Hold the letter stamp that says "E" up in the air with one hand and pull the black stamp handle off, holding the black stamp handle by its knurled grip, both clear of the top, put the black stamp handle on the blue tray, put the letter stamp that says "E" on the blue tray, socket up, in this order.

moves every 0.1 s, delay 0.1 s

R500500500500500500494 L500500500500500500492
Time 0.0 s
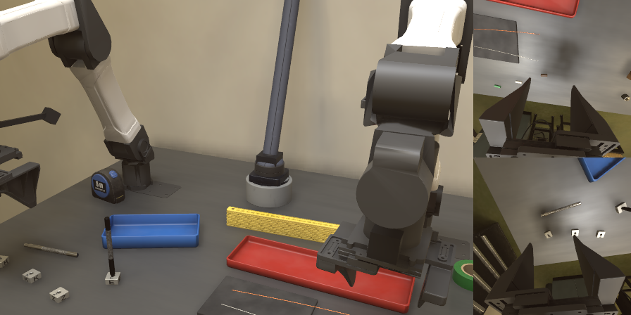C521 R410588427502600501591499459075 L545589367500600502591501459075

R503502498500503499500 L496498505497502502500
R507504496501506498493 L489495512493504506492
R511506494502510497500 L484490520490507510500
R514508492502512496494 L480486525487509512493
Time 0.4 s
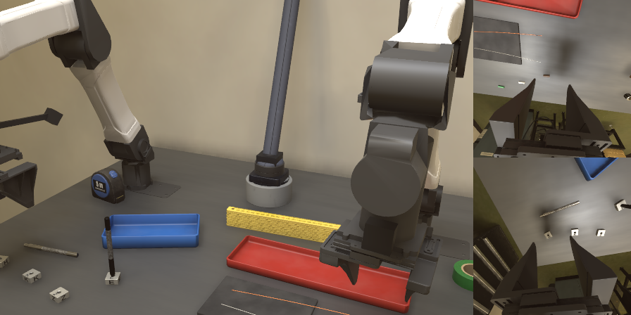C521 R412589427503600502588498452063 L542588372494600496589504455059

R516509490502513496500 L479485526486509512500
R517508490502514496494 L479486528486509512492
R517507491502514496500 L479488528487509512500
R517507491502514496494 L479489529487509512492
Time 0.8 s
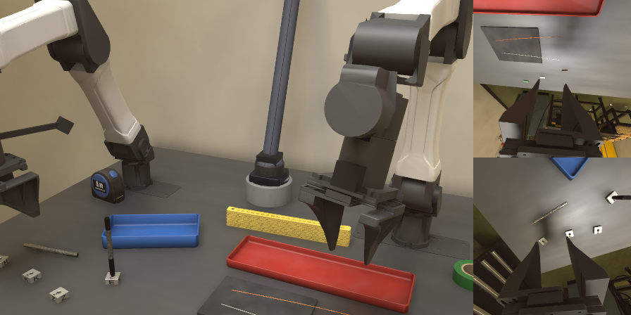C521 R418591424508600503577496436051 L534583382477595479582507443044

R517508491502514496500 L479489528487509512500
R517509491502514496493 L479488528487509512493
R517510491502513496500 L480488528487509512500
R517512492503513495500 L480488528487508512492
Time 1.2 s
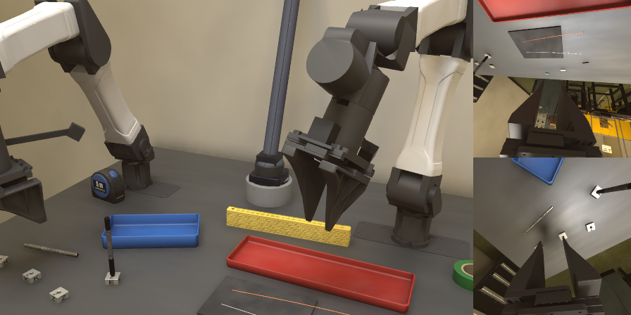C521 R422592421511599502565495424038 L527579391461587469573509433029

R517512492503514495500 L480489528486508512500
R517511492502514496500 L480489527486508511500
R517510492502513496500 L482490527487508511500
R517509492502514496500 L481489527487508511500
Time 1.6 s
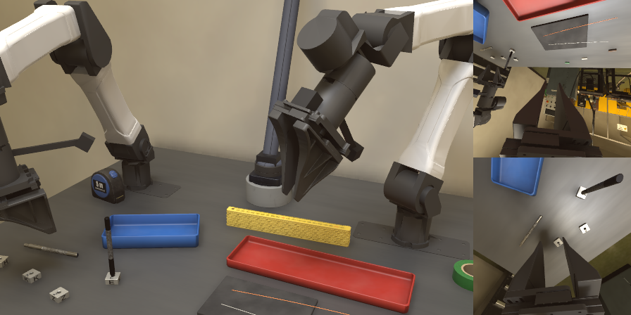C521 R429595418517599502548494412038 L518574404441571460561507421021

R517508492502514496500 L482489527486508512500
R517508492502514496500 L481488526486508512500
R517507491501513495500 L481488527486508511500
R517507490501514495500 L480487528486508511500
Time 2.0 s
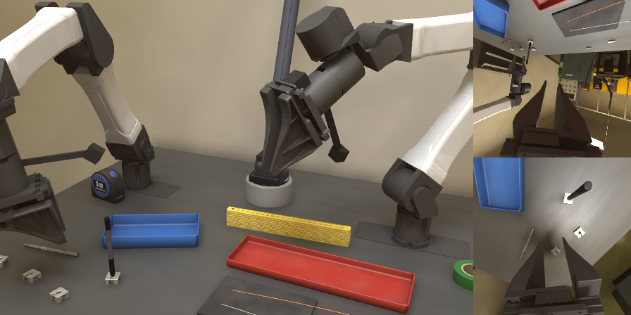C521 R434597415521598502532495405038 L511570414428555458551502414021

R517507491501514496500 L480487528486508512500
R517506492501514496500 L480488527486508512500
R517504492501513496500 L481489526486508511500
R516502492500513497500 L482490526486508510500
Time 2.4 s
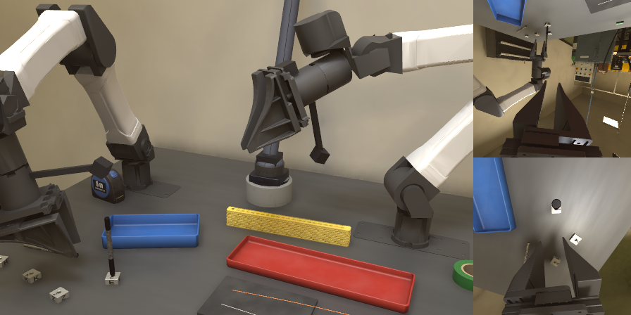C521 R439601412526597500513497401038 L503565425416536460541493409021

R514500492499511497500 L485492522489506508500
R510498495499507498500 L489496515492504505500
R506496496499504499500 L494500508495502502500
R505496498 L497502504
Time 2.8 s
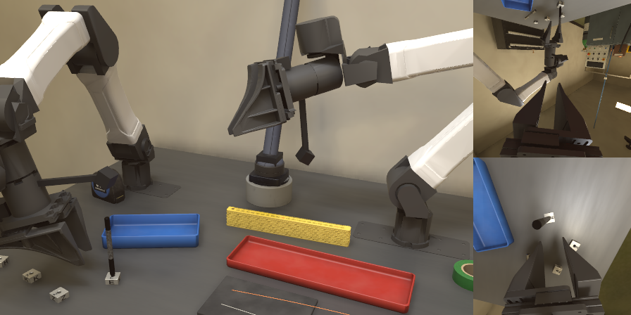C521 R443602410528596499500499400038 L498562433410522463534485407021

hold
hold
R504496499
R508500499498500498500
R514505499498500497500
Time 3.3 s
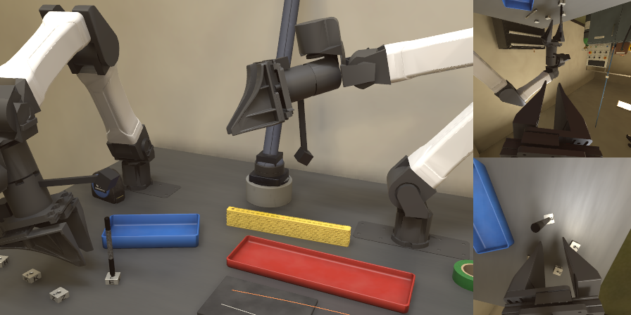C521 R444603410528596499500499400038 L498562434409522463534485407021

R520509499497500497500
R522511500497499496500
R520514500
R515514499499500497500
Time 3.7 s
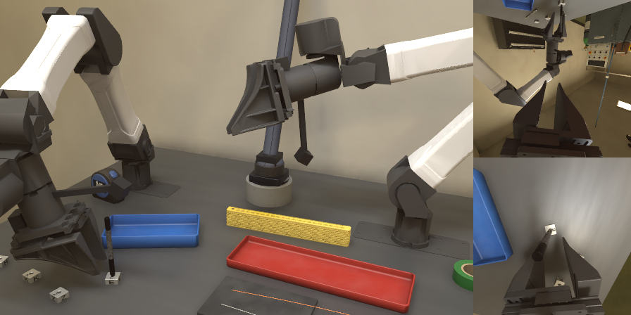C521 R450608410532595498501497400038 L498562434409522463534485407021

R510514500500500499500
R506514501
R504514502
R503512503
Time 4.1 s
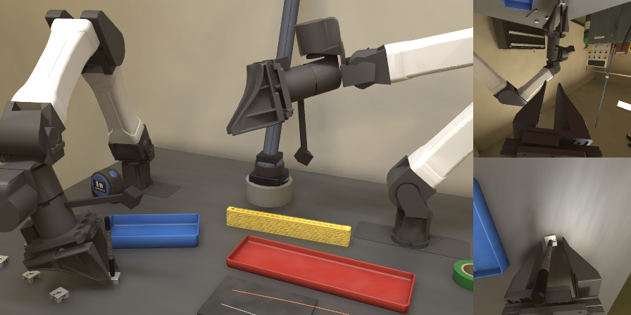C521 R453611409532595496501496400038 L498562434409522463534485407021

hold
hold
hold
R503506501502500500462
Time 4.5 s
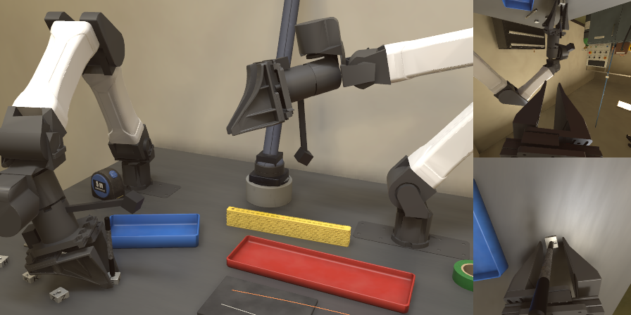C521 R453613410532595497501496400038 L498562434409522463534485407021

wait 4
R501506500
hold
hold
R500489499499500500500 L495497499499500501500
R501472498498500499500 L490494498499501502500
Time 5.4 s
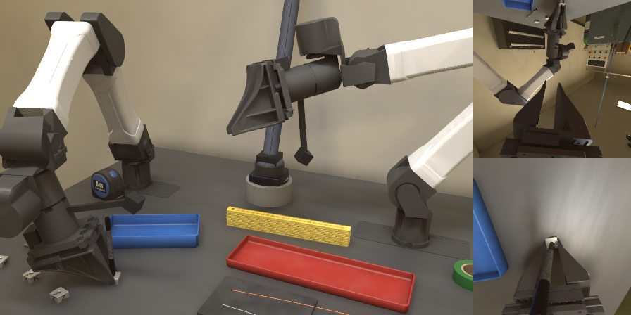C521 R453613410532595497501497400019 L498562434409522463534485407021

R508461500497498494500 L487494497500501502500
R517456502497497489500 L487493495
R524463507499496485500 L486491495
R525474511501496483500 L486492495
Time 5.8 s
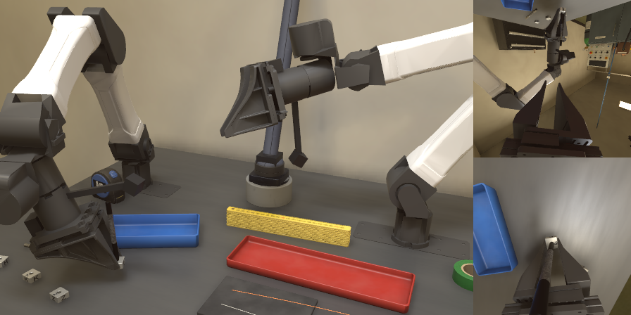C521 R457603412541591500503499400019 L494562432409522464534485407021

R526479512501496482500 L487493495499501503500
R527480512501496481500 L487494494
R527482514502496481500 L487494495
R528482516503496481500 L487496495
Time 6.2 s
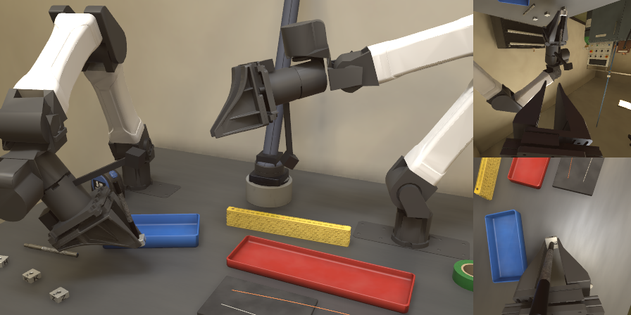C521 R465597415558582503507499400019 L491562431409520464534484407021

R528483516503496481500 L487496495
R527483515503496481500 L486495495
R526484514503496481500 L486494495
R526485514504496481500 L486494494
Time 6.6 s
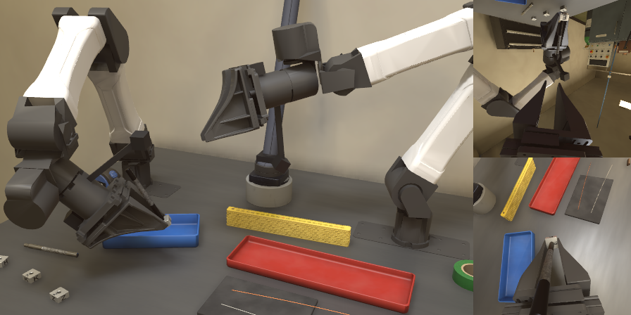C521 R476590421577564508513498401019 L486563428409521463534484407021

R525487514505496481500 L487495494
R524487513505496482500 L487495495
R518489510504498487500 L489495497
R512491507503499491500 L491495498
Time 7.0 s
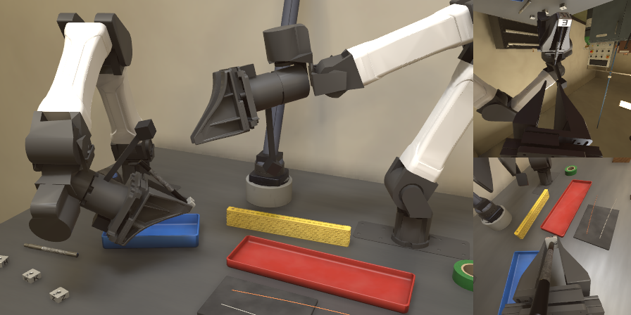C521 R485585425588545515518497402019 L483563427409521464534484407021

R507495504503499494500
hold
L496493499
R502497500
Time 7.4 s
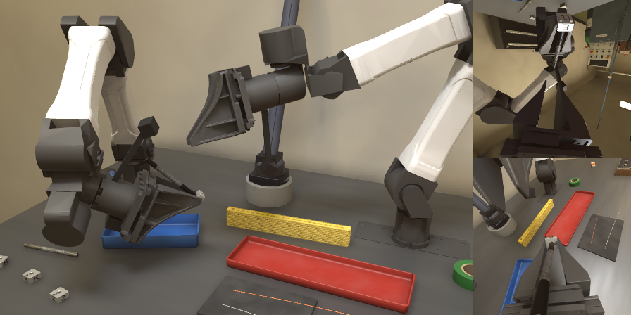C521 R486584426590541516519498402019 L482564426409521464534485407021

L495495499
L492502497502500502500
L489510494504500502500
L485514491505499502500
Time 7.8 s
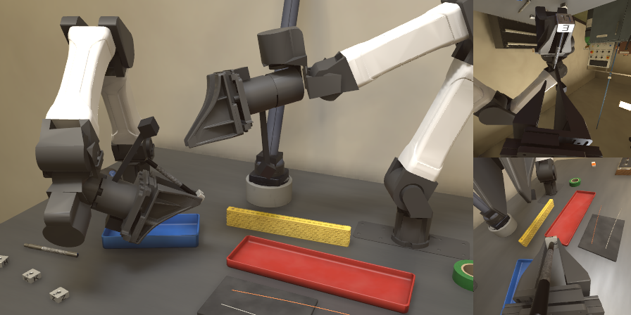C521 R486584426590541516519498402019 L480565425409521463534486407021

L483516490505499502500
L484517490
L485514492503500501500
L486511495501500501500
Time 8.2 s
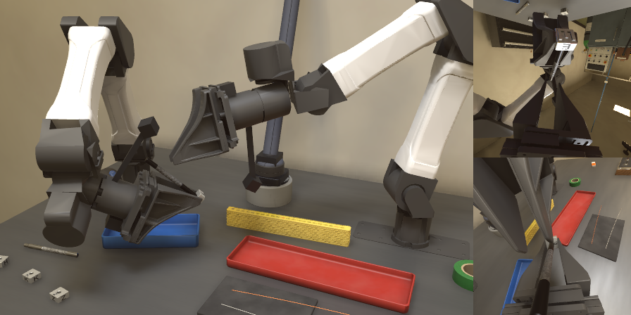C521 R486584426590541516519498402019 L475570422410521463536491407021

L488508497
L491503497
L493499497
L494497498
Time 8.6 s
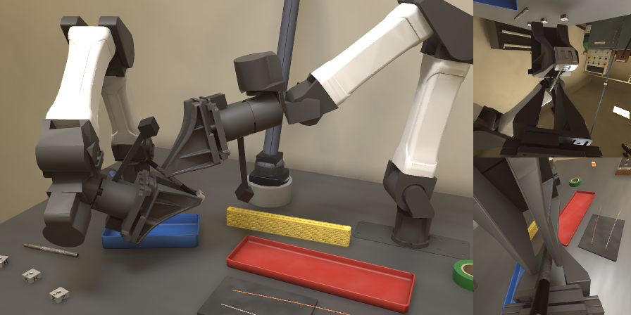C521 R486584426590541516519498402019 L472574420410522463536492407021

hold
hold
hold
L495495500499500502479
hold
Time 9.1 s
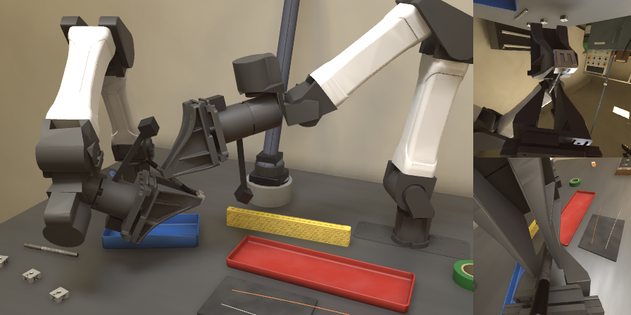C521 R486584426590541516519498402019 L472575421410522463536491407021

hold
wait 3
R502500502501500500500 L493484499498499505500
R502503504501500502500 L491474499497498509500
R503506506503500503500 L488463499496497513500
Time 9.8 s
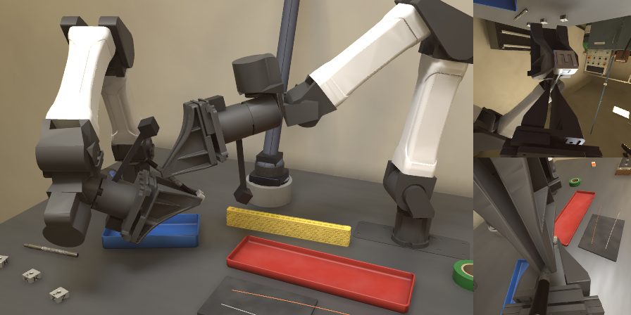C521 R486584426590541516519498402019 L471575421410522462537491407006

R504509507504500504500 L484452500495497516500
R504511507505501504500 L483447500494496518500
R504512507505501505500 L483443500495496520500
R503510506505502505500 L486447501495496518500
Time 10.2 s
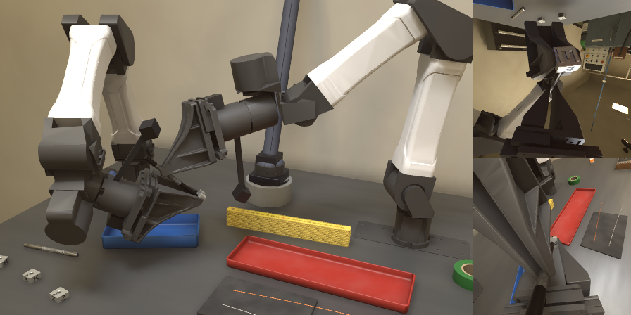C521 R487585428589542516516506401019 L470571421411517458541489409006

R501504503503503504500 L492467502496497511500
R500500502502503503500 L497485502497497505500
R500499501501502502500 L498492501498497503500
R501499502501501502500
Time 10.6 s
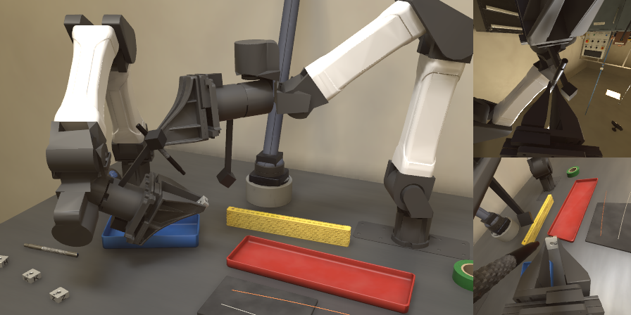C521 R488587428589544516511513401019 L468562422411506454545490411006

R501499502 L497493500499499502500
L497493500
hold
R499499500 L497494502
R493500495497500505500 L496501512502501497500
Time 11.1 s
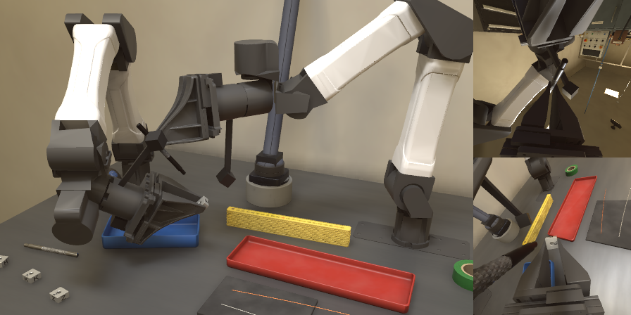C521 R488588428588544516510515402019 L468562422412506454546489412006

R487502490495500509500 L495509522505504491500
R479501483492501512500 L492518526507507487500
R475500480491502514500 L490524522507508486500
R473500479491502515500 L489527516507508485500
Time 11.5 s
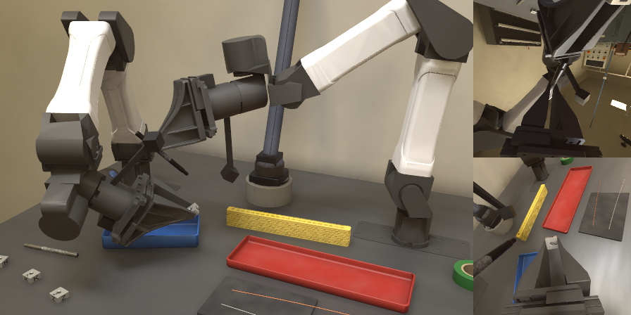C521 R481590423581557511508509401019 L466569430411523462537489408006

R474500479491501515500 L489527511508507485500
R475499479491501514500 L489525510508507485500
R478498481492502513500 L491525507508507485500
R482499485494501510500 L491525507507507485500
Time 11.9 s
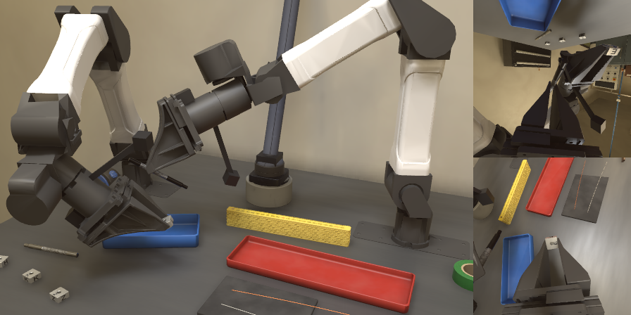C521 R472591416569572504505500400019 L463581434415545473525491404006

R487498488495501507500 L491526508507507485500
R492497492496501504500 L491527509507508485500
L491527509508508485500
L491527508508508485500
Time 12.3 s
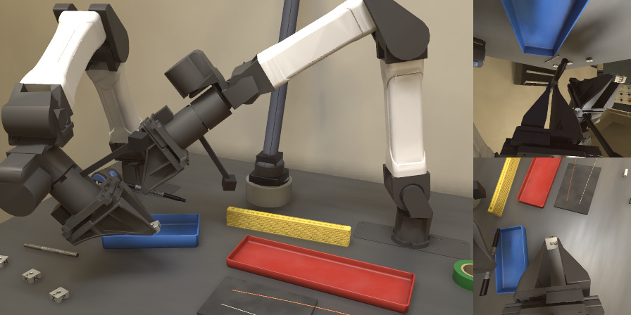C521 R469592414565576501505497400019 L461590437423562485515494401006

L491528508507508485500
L492527507507507485500
L494525506506507486500
L494519504505506489500
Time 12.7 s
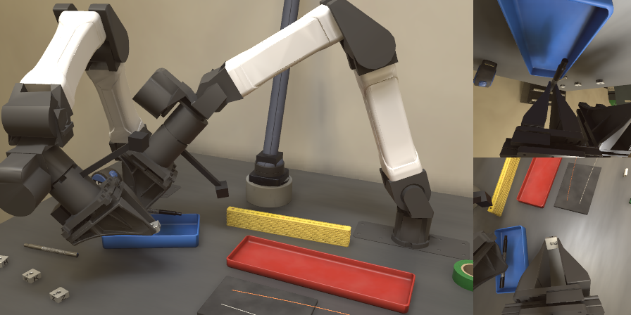C521 R469592414565576501505497400019 L458601441437577498504501400006

L496513503504504492500
hold
L498503500
hold
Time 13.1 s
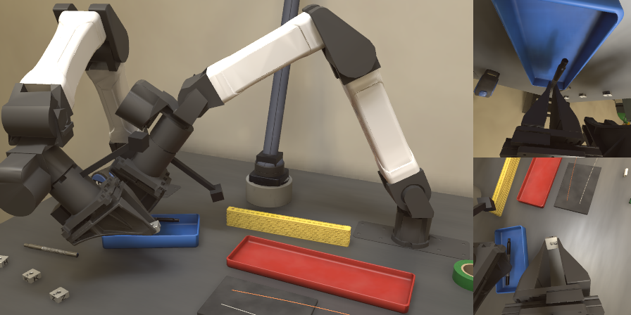C521 R469592414565576501505497400019 L457605442444583503500504400006

hold
L495504505500501499500
L493509510500501498500
L495515509500501498500
L499519507
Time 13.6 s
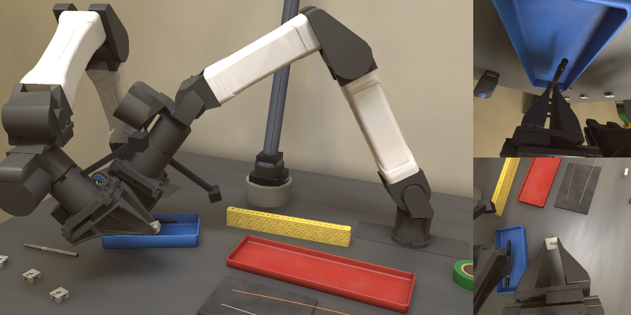C521 R469592414565576501505497400019 L456606443444583504500504400006

L500519505
L501518503
L501516502
L500514502500500499500
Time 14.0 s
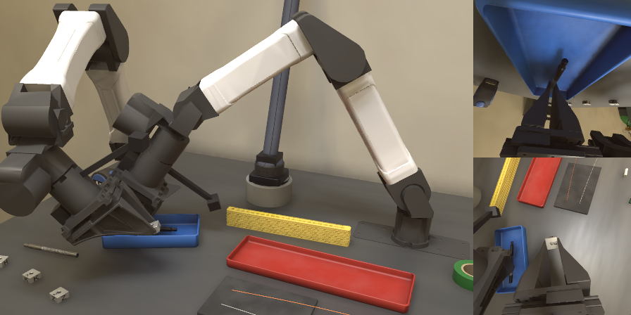C521 R469592414565576501505497400019 L456611445445583504499504400006

hold
hold
L503512501
hold
L503512502500500498510
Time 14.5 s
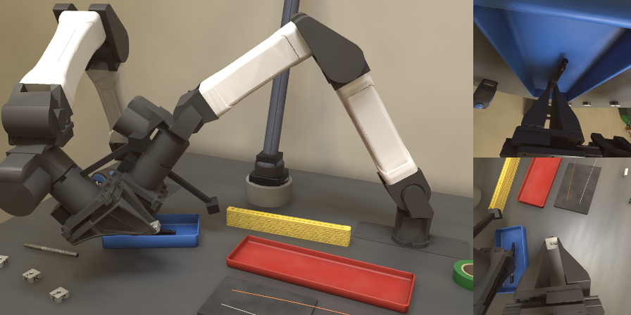C521 R469592414565576501505497400019 L455612445444583504499504400006

hold
L504512501500500497500
hold
hold
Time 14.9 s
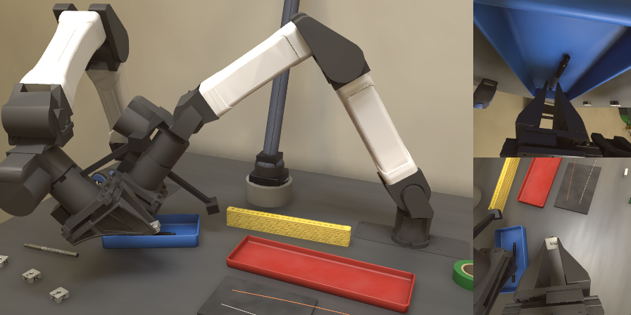C521 R469592414565576501505497400019 L455612445444583504499504400016

hold
L501490500500500499500
L501470499500500501500
L508459497
L516456493500501502500
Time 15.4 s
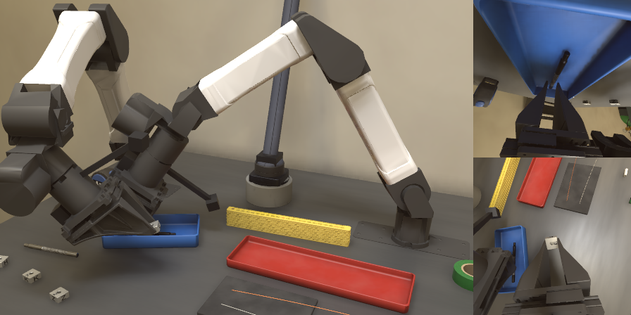C521 R469592414565576501505497400019 L455609444445583504499505400016

L526461485
L537472478500501504521
L548485475500500501500
R498498497 L550491477501500500538
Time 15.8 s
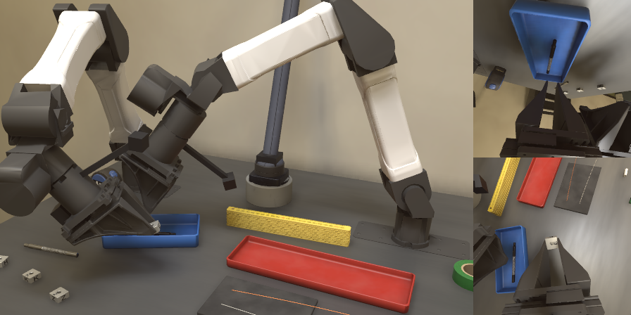C521 R469592414565576501505497400019 L465597439443582504498504400018

L550493479501501499500
R498499499 L552492480501501499519
R502502510498501505500 L552491480
R507507523499501509500 L552490480
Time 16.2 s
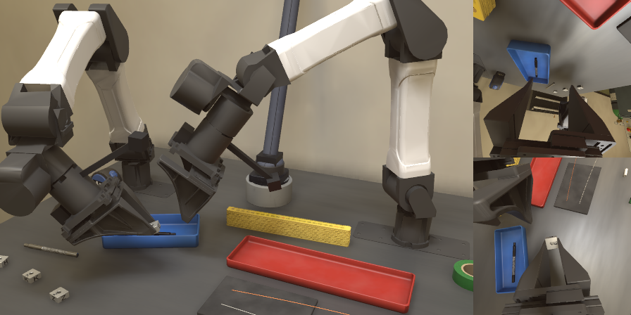C521 R469592414565576501505497400019 L484594429444583504498504400075

R510510535499501512500 L552491480
R513511540499501513500 L553493481
R513511541498502514500 L551494482
R513513540498502515500 L548495484
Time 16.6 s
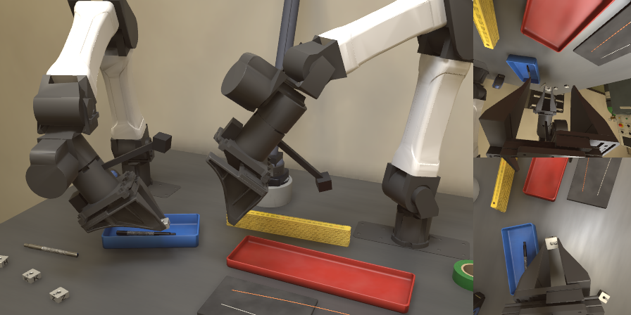C521 R473596426554584500504498400019 L503590420443582504499504400075

R512513538499502514500 L537495488501501500500
R511513535499502513500 L525496494
R509510527498501510500 L515498499
R505506517498501507500 L508501502
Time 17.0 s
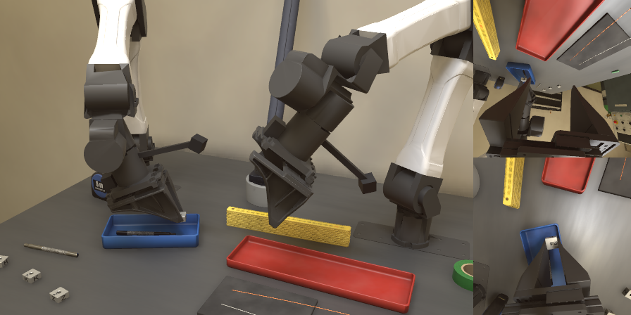C521 R479601442536593499502498400019 L517587413443582504498503400075

R502503508
R501501503
hold
hold
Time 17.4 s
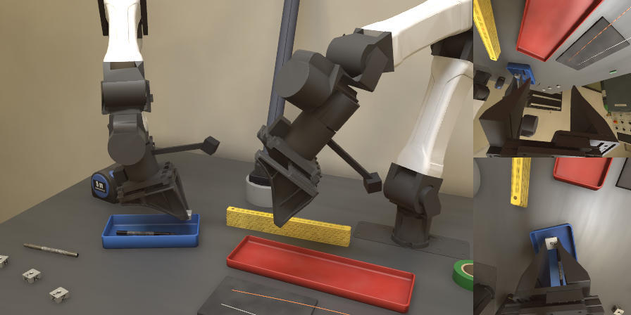C521 R480602446532595499502498400019 L517587413443582504498503400075

R502507500500500501500
R504514501500500502500
R503518501501500502500
R501518500501500501500
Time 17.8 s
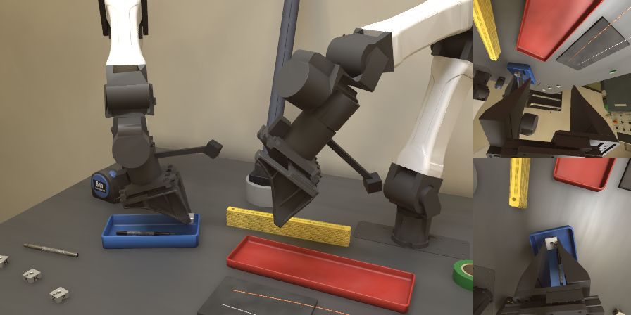C521 R481605446532595499502498400019 L517587413443582504498503400075

R500518500
R501516501
R500513501
R500509501
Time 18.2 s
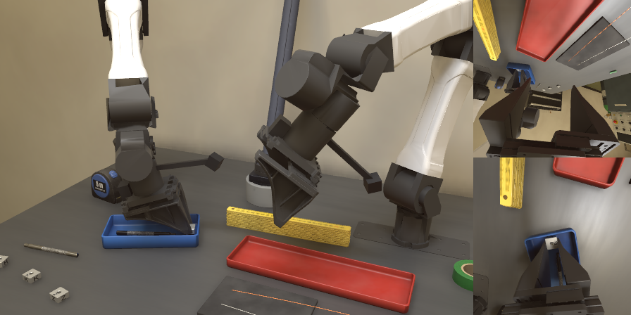C521 R481610446532595499502498400019 L517587413443582504498503400075

hold
hold
hold
R500504501501500500512
hold
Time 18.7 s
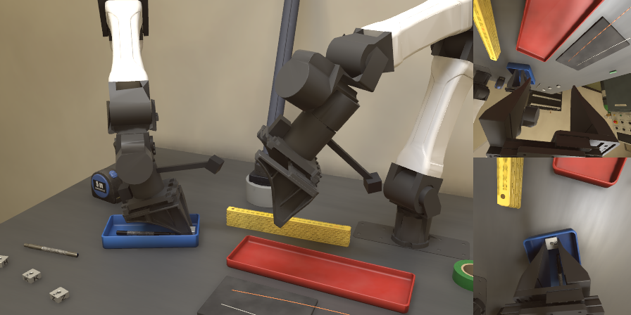C521 R481611446532595499502498400019 L517587413443582504498503400075

hold
hold
R500497500500500500500
R500485499499500500500
R500473498498500500500
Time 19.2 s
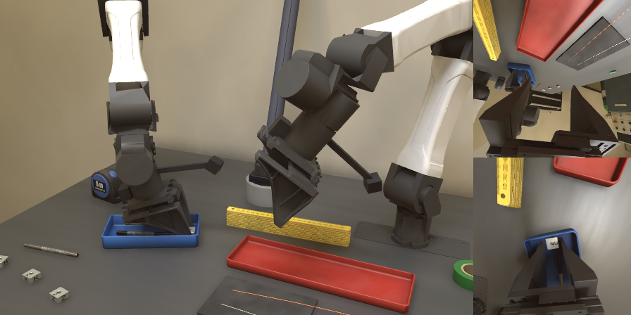C521 R481611446532595500502500400031 L517587413443582504498503400075

R499465495
R495462495497500499521
R488461495
R482460494499500500532
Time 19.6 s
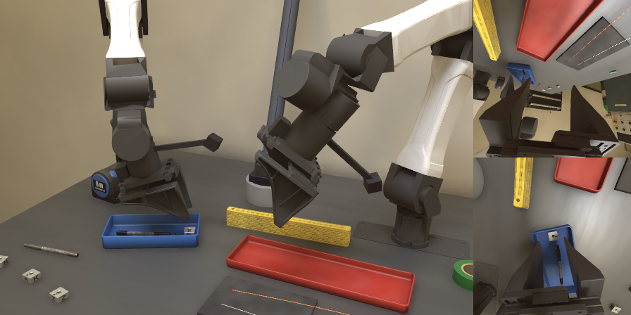C521 R480599445532595499502498400052 L517587413443582504498503400075

R479462493
R481468493
R486477495500500499500
R492485497
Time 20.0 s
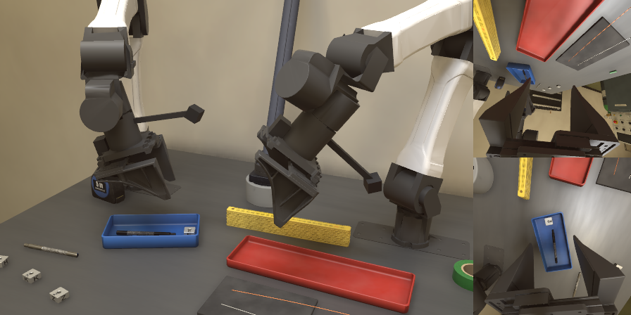C521 R472587443531595499502498400075 L517587413443582504498503400075

hold
R500497499
hold
hold
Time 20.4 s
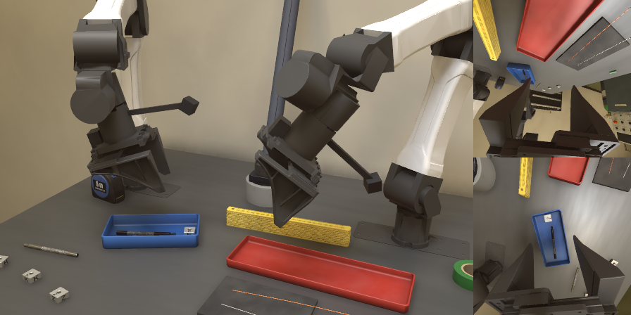C521 R470584443531595498502498400075 L517587413443582504498503400075

hold
hold
hold
hold
